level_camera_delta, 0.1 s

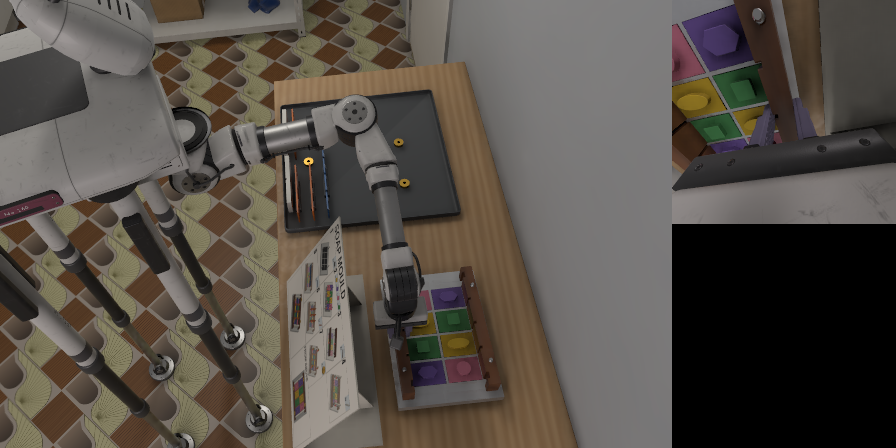R 55 1278 576, 0 100 0, -100 0 -8, 26. Base. Camera 1336, -6 82 57, 100 7 0

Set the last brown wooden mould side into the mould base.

R500500500500500500515 B500500500
